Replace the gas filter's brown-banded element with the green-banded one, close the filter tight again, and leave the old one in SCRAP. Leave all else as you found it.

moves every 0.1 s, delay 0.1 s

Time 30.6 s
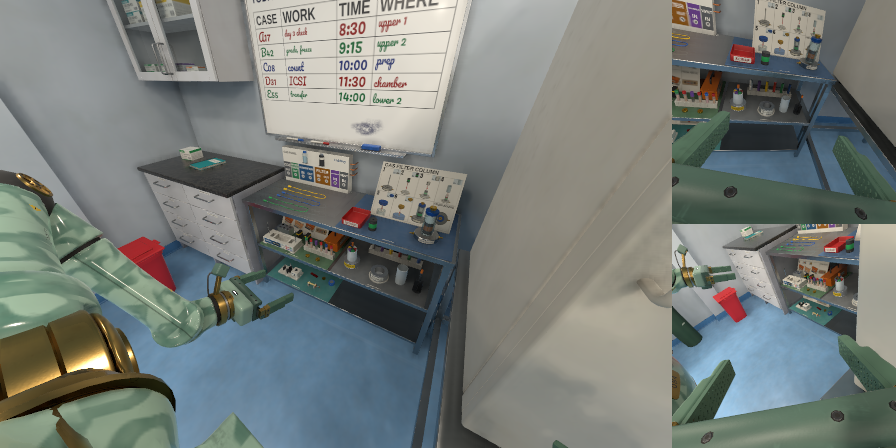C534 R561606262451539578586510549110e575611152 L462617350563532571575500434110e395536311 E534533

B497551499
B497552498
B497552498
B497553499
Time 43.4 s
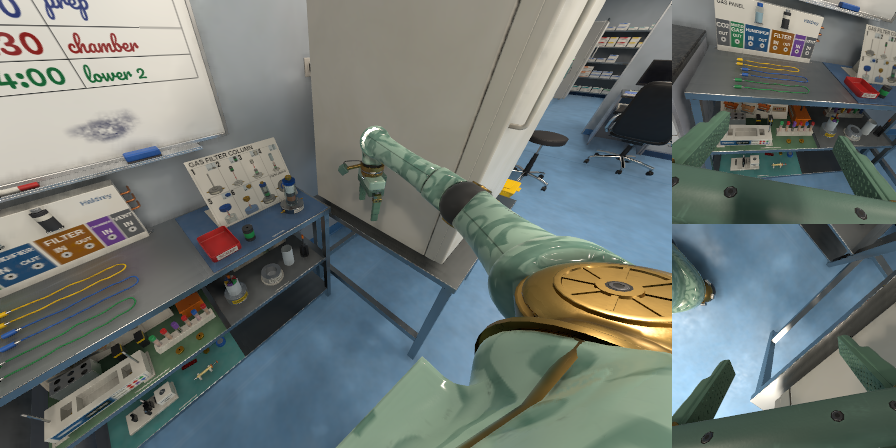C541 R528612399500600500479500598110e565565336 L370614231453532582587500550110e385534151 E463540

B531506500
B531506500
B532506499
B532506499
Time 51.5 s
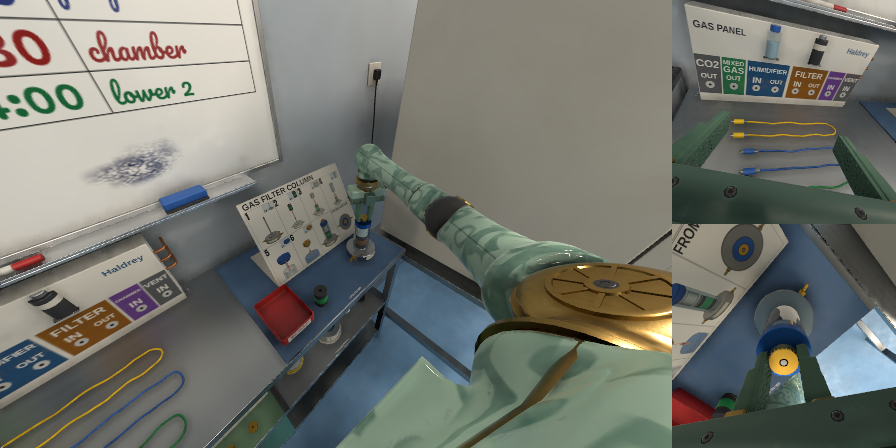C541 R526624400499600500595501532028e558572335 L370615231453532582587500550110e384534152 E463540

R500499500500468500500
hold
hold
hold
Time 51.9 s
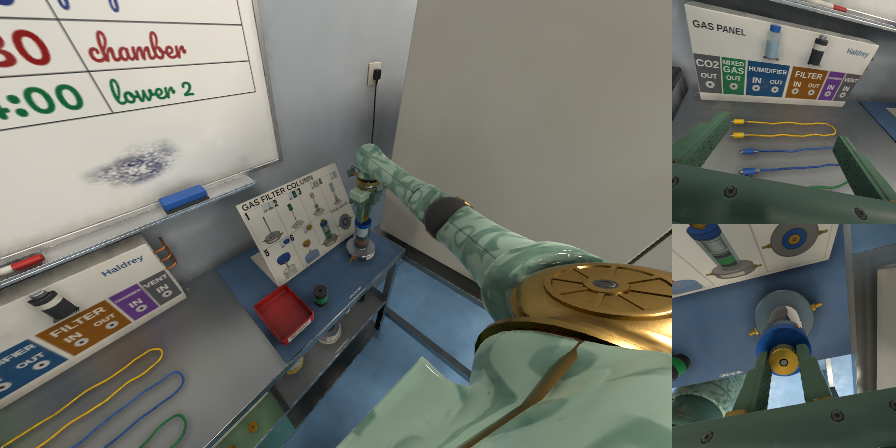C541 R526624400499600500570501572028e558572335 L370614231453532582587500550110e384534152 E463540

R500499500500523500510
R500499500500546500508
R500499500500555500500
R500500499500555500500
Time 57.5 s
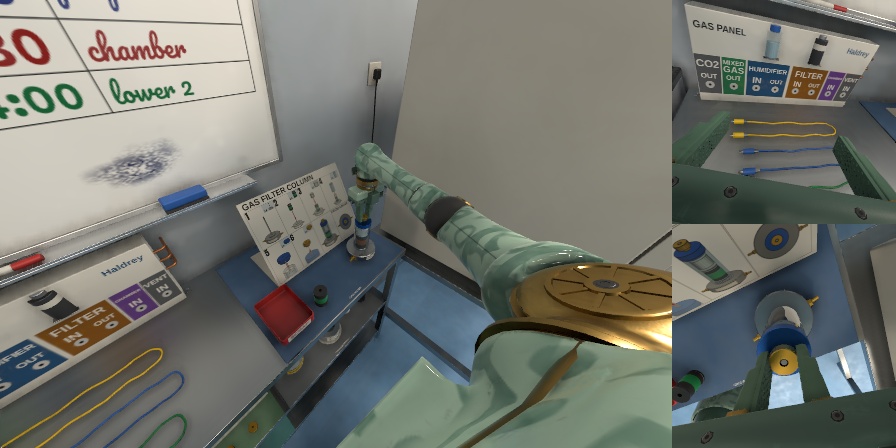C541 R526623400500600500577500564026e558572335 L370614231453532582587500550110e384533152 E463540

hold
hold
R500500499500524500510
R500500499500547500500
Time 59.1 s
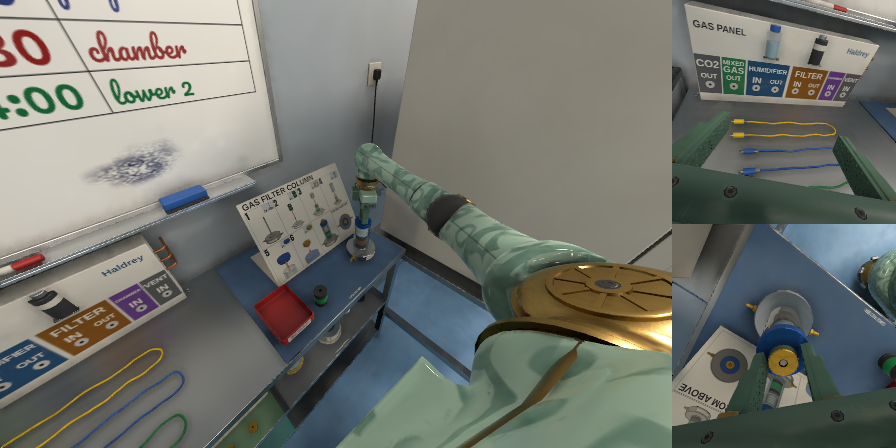C541 R526624400500600500495500400036e559571336 L370614231453532582587500550110e384534152 E463540

R500499500500555500500
R501500499500555500500
R500500499500555501500
R500500500500555501500
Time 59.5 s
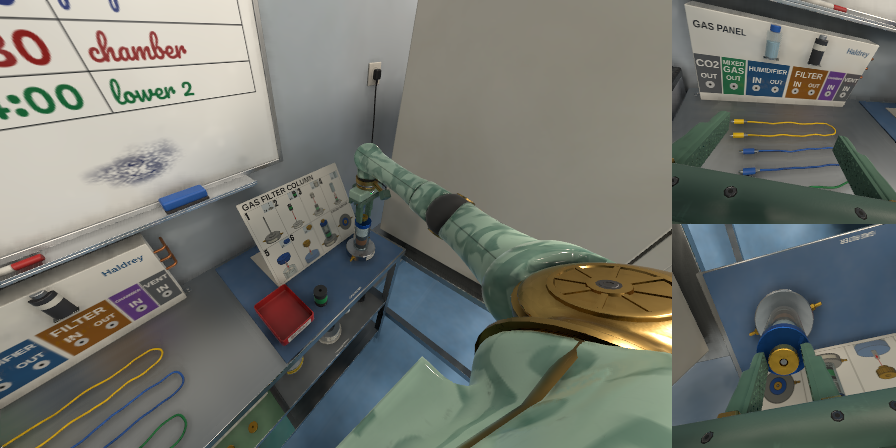C541 R526624400500600500422500437036e559571336 L370614231453532582587500550110e384534152 E463540

R500499500500555500500
R500499500500554500500e502496501
R500500500500554500500
R500500499500555500500
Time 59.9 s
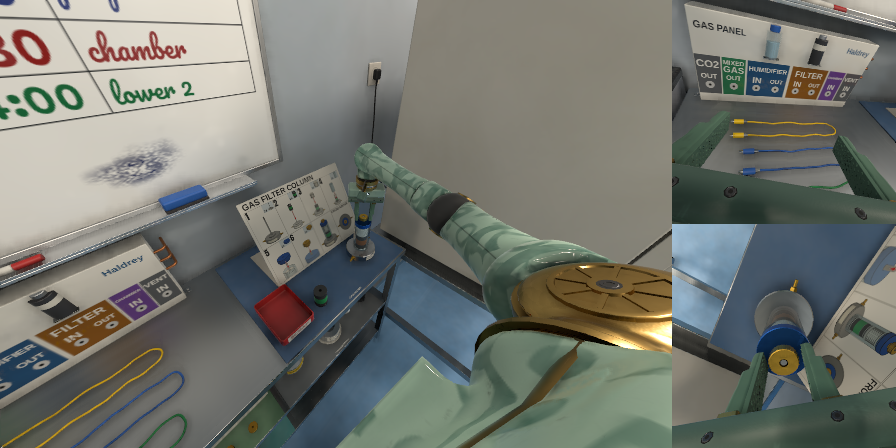C541 R526624400500600500401500515036e559570336 L370614231453532582587500550110e384534152 E463540

R500499499500555500500
R501499500500555500500
R501499500500555501500
R500500500500551501500
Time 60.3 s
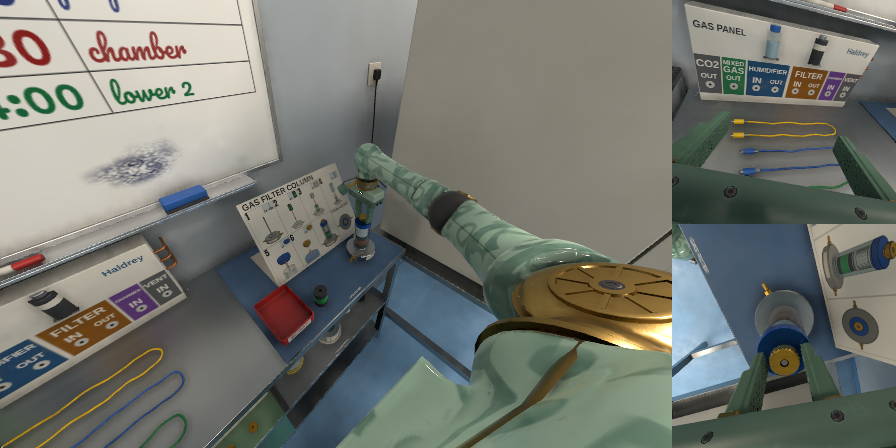C541 R526624400500600500445500583036e559569336 L370615231453532582587500550110e384534152 E463540

R500500500500532500500
R500499500500508500486
R500499499500479500500
R501500499500456500500
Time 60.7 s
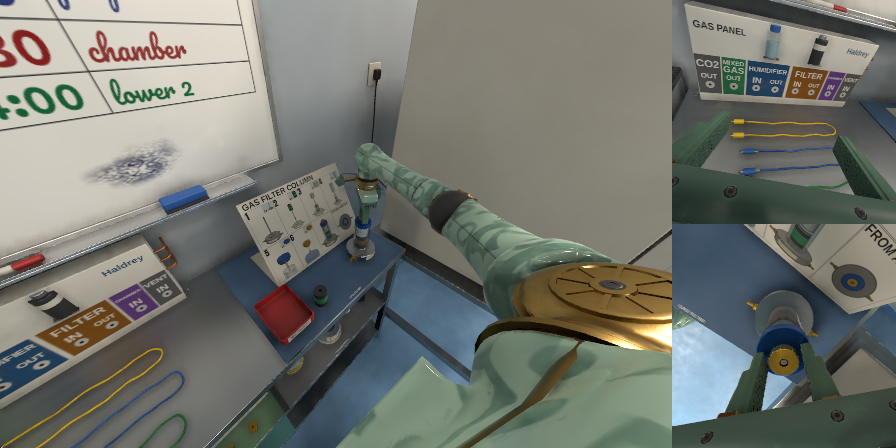C541 R526624400500600500489500599027e559569336 L370615231453532582587500550110e384534152 E463540

R500500499500446500500
R500500499500445500500
R500500500500445500500
R500500500500444500500
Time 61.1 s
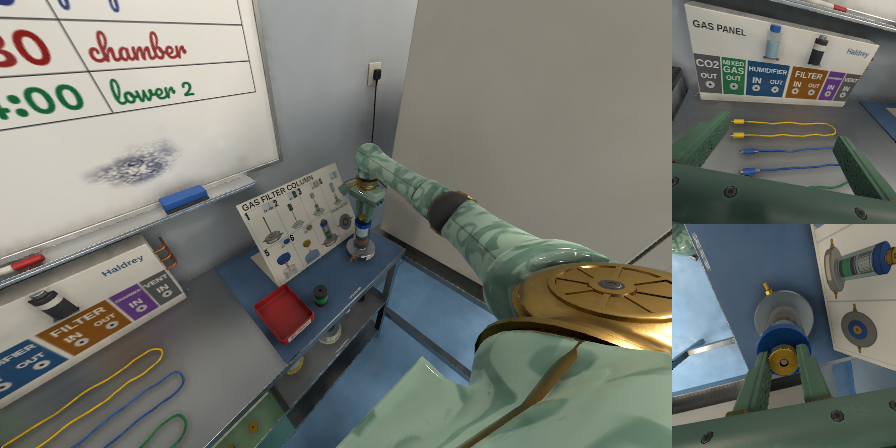C541 R526624400500600500426500567027e559570336 L370615231453532582587500550110e384534152 E463540

R500500499500445500500
R500500499500445500500
R500500499500445500500
R500500499500445500500
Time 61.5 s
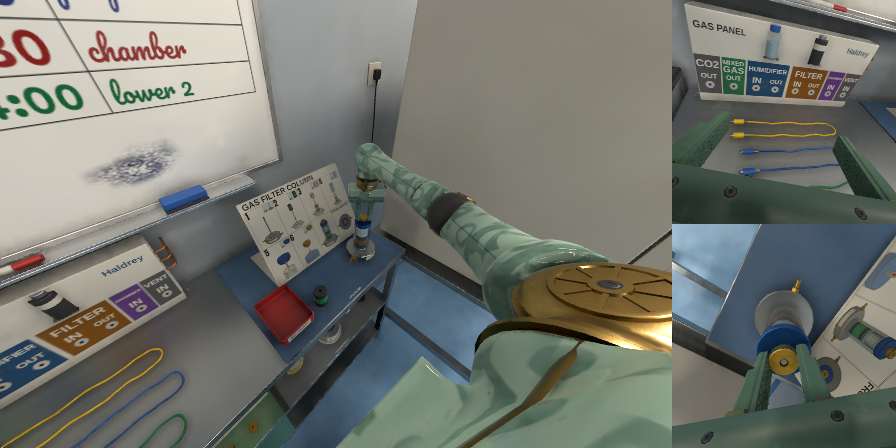C541 R526624400500600500401500489027e559570336 L370615231453532582587500550110e384534152 E463540

R500500499500445500500
R500500499500444500500
R500500499500445500500
R500500499500445500500
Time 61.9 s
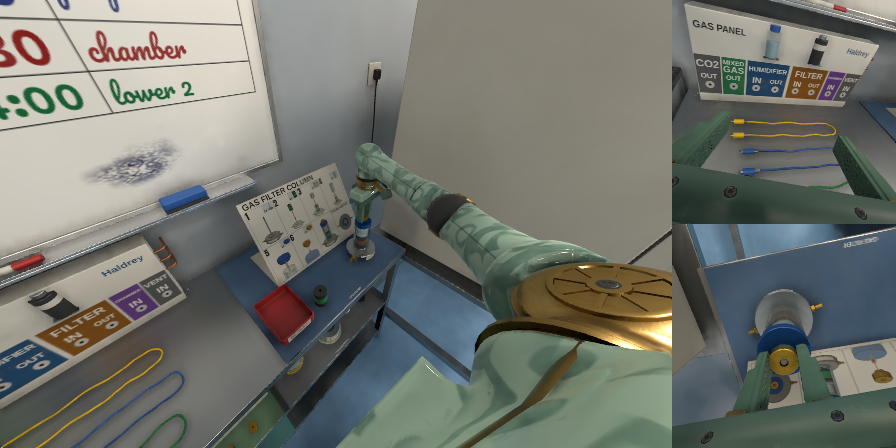C541 R526624400500600500442500419027e559571336 L370615231453532582587500550110e384534152 E463540

R500500499500445500500
R500500499500445500500
R500500499500445500500
R500500499500445500500
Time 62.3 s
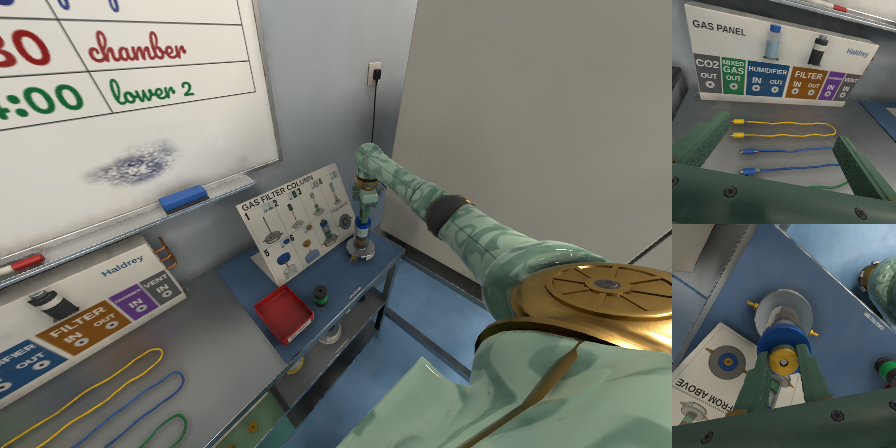C541 R526623400500600500520500402027e558571336 L370615231453532582587500550110e384534152 E463540

R500500499500445500500
R500500499500444500500
R500500499500444500500
R500500499500445500500
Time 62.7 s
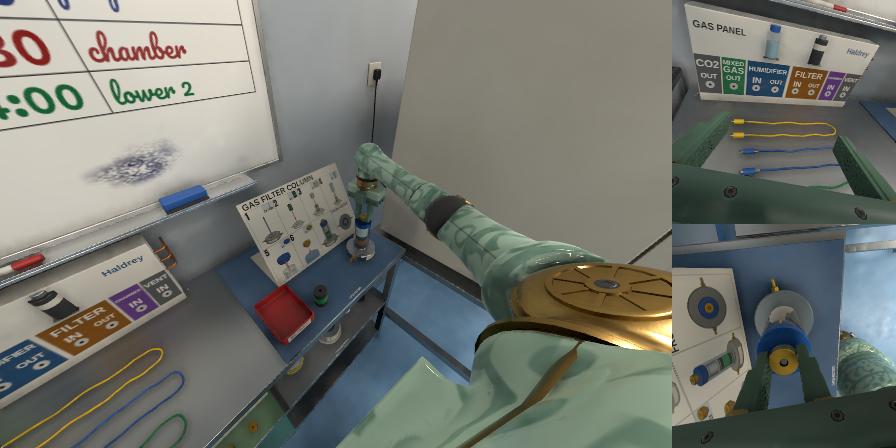C541 R526623400500600500586500450027e558572335 L370615231453532582587500550110e384534152 E463540

R500500499500445500500
R500500499500445500500
R500500499500445500500
R500500499500449500500
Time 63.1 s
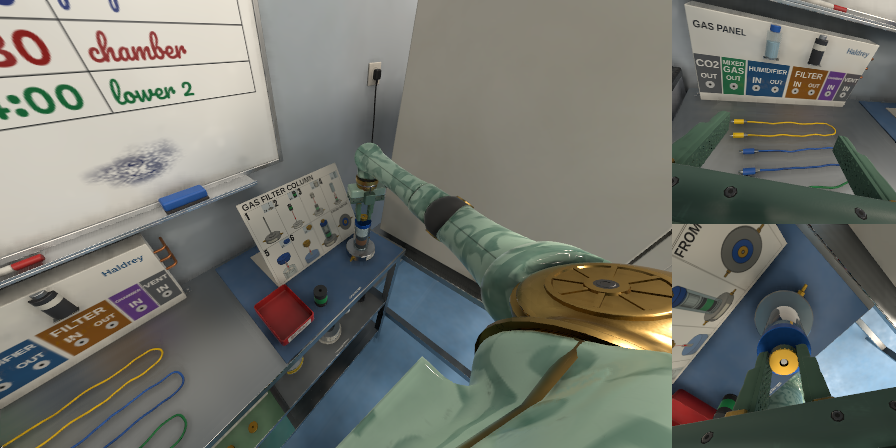C541 R526623400500600500595500530027e558572335 L370615231453532582587500550110e384534152 E463540

R500500499500468500500
R500500499500489500500
R500500499500498500500
hold
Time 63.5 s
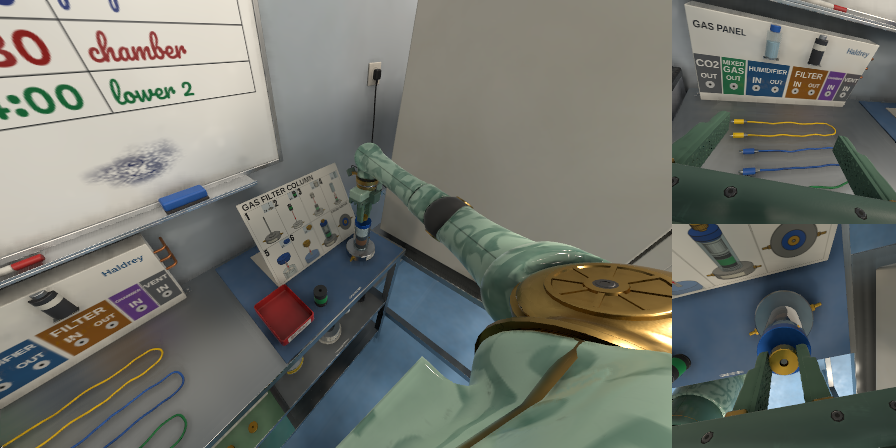C541 R526623400500600500570500572027e558572335 L370615231453532582587500550110e384534152 E463540

R501500499500504500510
R501500499500523500509
R500499500500544500500
R500499500500554500500
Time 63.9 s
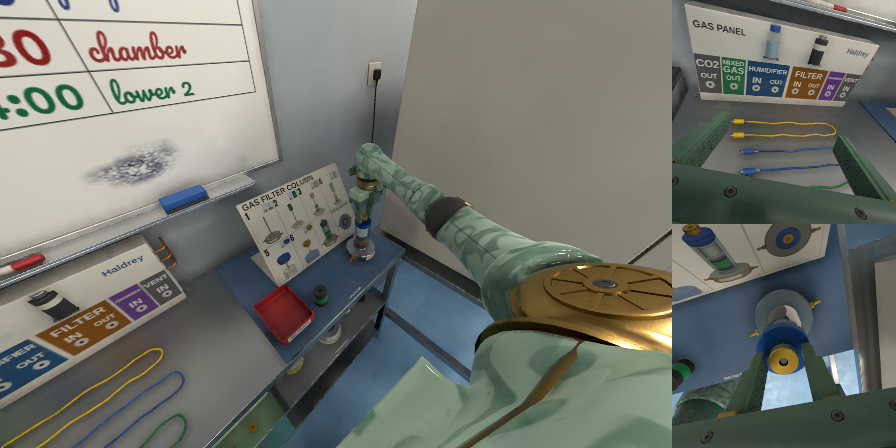C541 R526623400500600500579500561036e558572335 L370615231453532582587500550110e384534152 E463540

R500499500500556500500
R500500500500555500500e503497500
R500500500500555500500
R500499500500555500500
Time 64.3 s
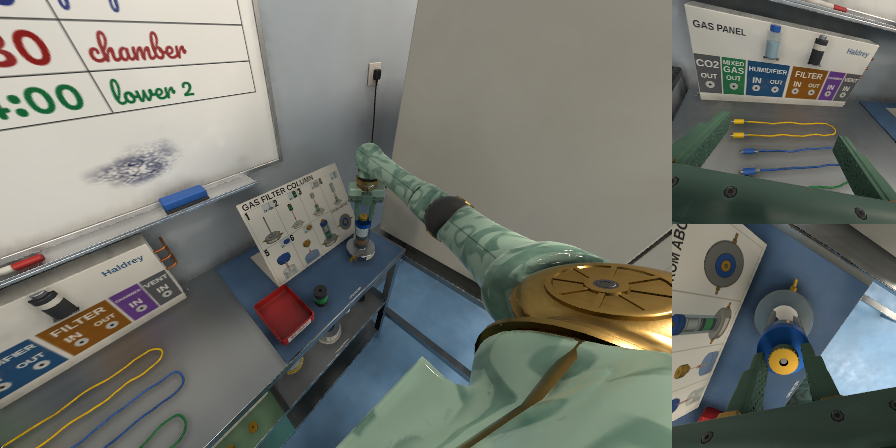C541 R526623400500600500599500484036e558572336 L370614231453532582587500550110e384534152 E463540

R500499499500555500500
R501499499500555500500
R501500500500555500500
R500500500500555500500
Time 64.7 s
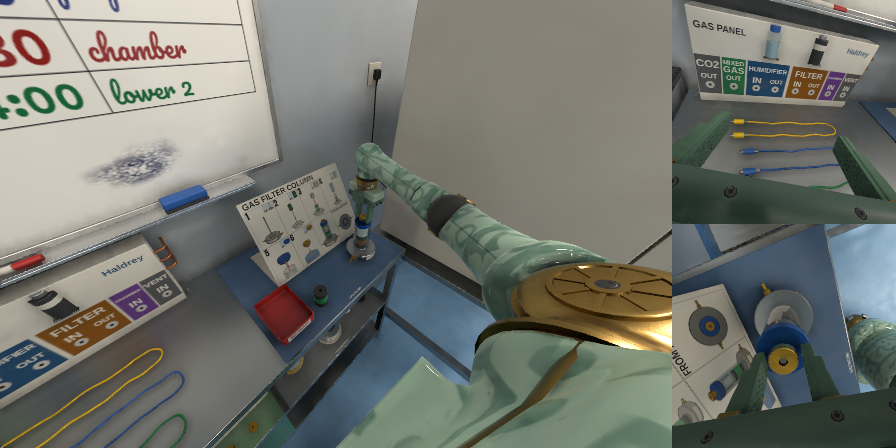C541 R526623400500600500554500416036e559571336 L370614231453532582587500550110e384534152 E463540

R500499500500555500500
R500499500500555500500
R500500500500555500500
R500500499500555500500
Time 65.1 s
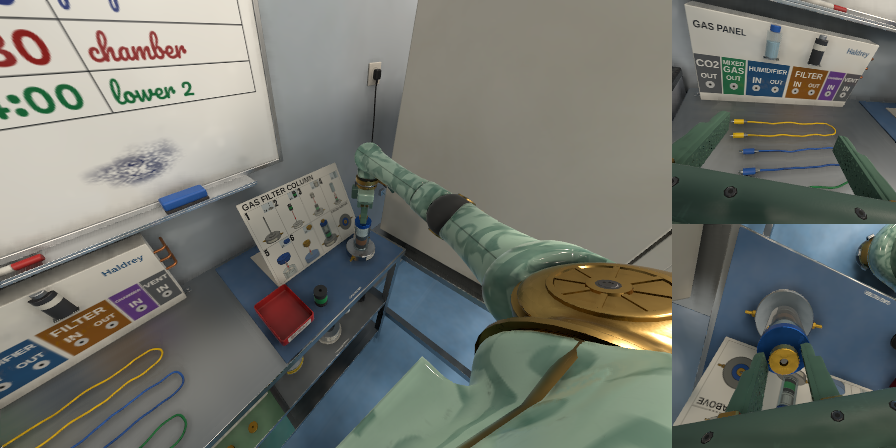C541 R526623400500600500474500403036e559571336 L370614231453532582587500550110e384534152 E463540

R501500499500554500500
R501500500500554501500
R500499500500555501500
R500499499500556500500
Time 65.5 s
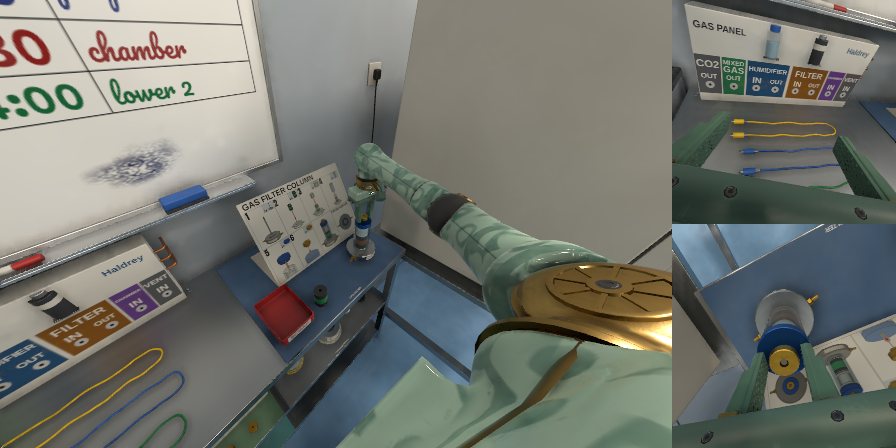C541 R526623400500600500412500453036e559571336 L370614231453532582587500550110e384534152 E463540

R500499499500555500500
R500500500500554500500
R500500500500554501500e502495502
R500500500500555501500
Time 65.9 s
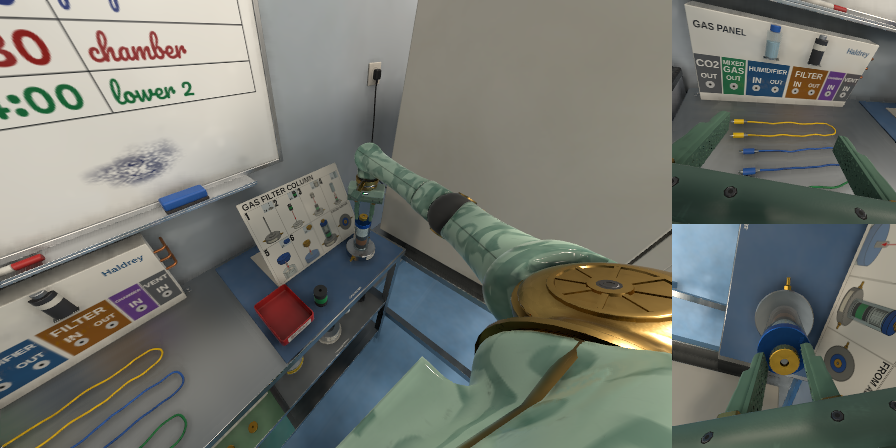C541 R526623400500600500406500535036e559570336 L370614231453532582587500550110e384534152 E463540

R501499500500555500500
R500499499500555500500
R500499499500551500500
R501500500500532500500
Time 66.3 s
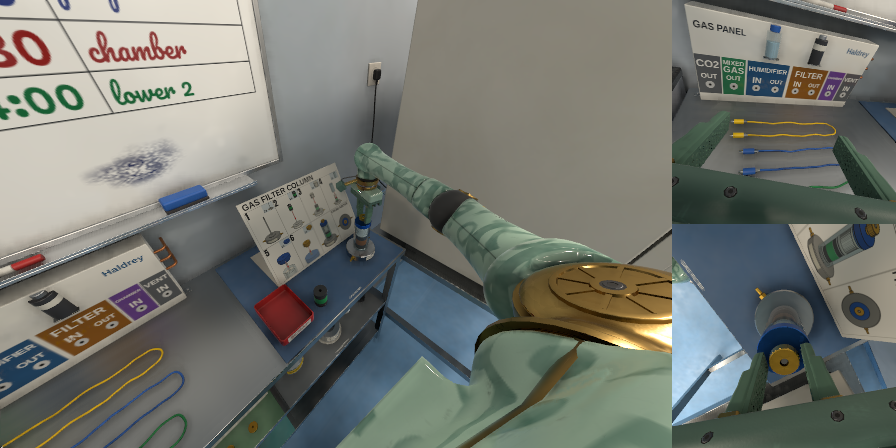C541 R526623400500600500462500593036e560569336 L370615231453532582587500550110e384534152 E463540

R501500500500508500486
R500499500500479501500
R500499500500456500500
R500499499500447500500
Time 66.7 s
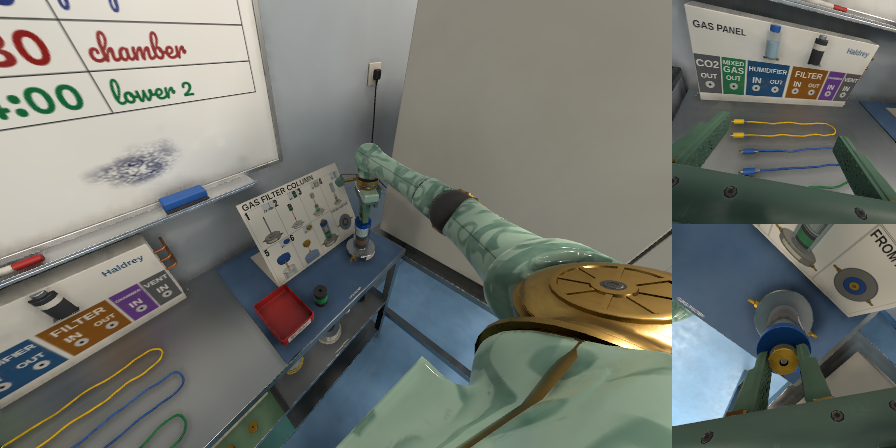C541 R526624400500600500477500597028e560569336 L370615231453532582587500550110e384534152 E463540

R500499499500445500500
R500499499500445500500
R500499499500444500500
R500499499500444500500
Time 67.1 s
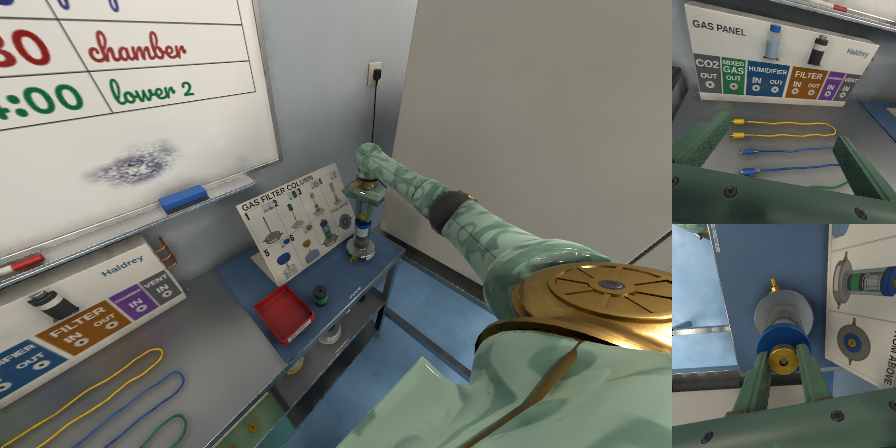C541 R526623400500600500413500550028e559570336 L370615231453532582587500550110e384534152 E463540

R500499499500445500500
R500499499500445500500
R500499499500445500500
R500499499500445500500
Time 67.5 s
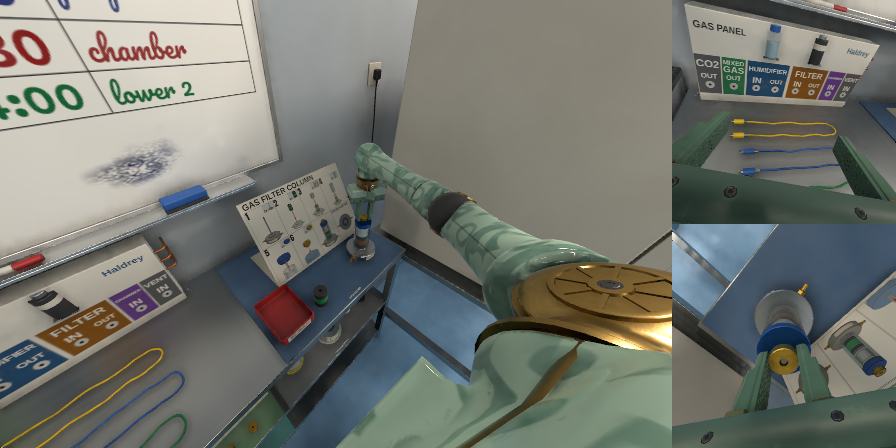C541 R526623400500600500405500468028e559570336 L370615231453532582587500550110e384534152 E463540

R501499499500445500500
R501499499500445500500
R501499499500445500500
R501499499500445500500
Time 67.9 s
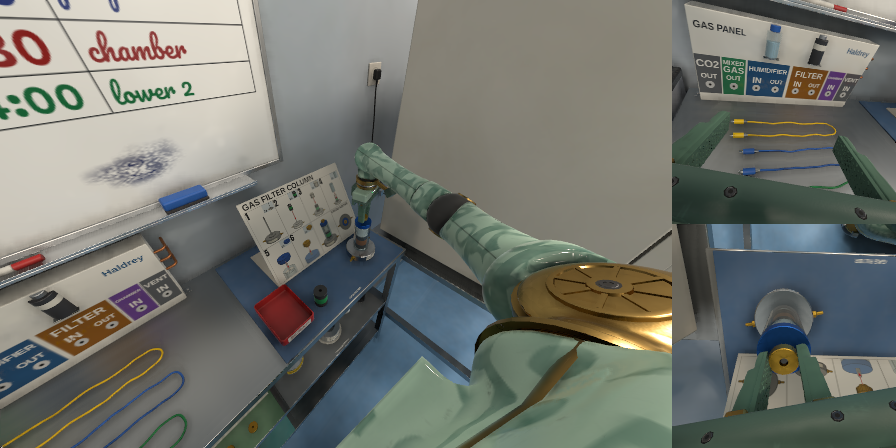C541 R526623400499600500460500408028e559571336 L370615231453532582587500550110e384534152 E463540

R501499499500445500500
R501499499500445500500
R501499499500445500500
R501499500500445500500
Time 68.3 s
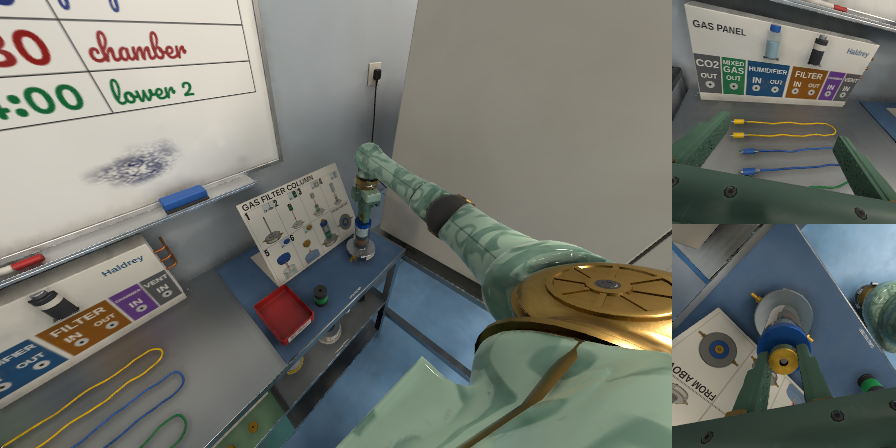C541 R526623400499600500541500409028e558571336 L370615231453532582587500550110e384534152 E463540

R501499500500444500500
R501499500501445500500
R501499500501445500500
R501499500500445500500
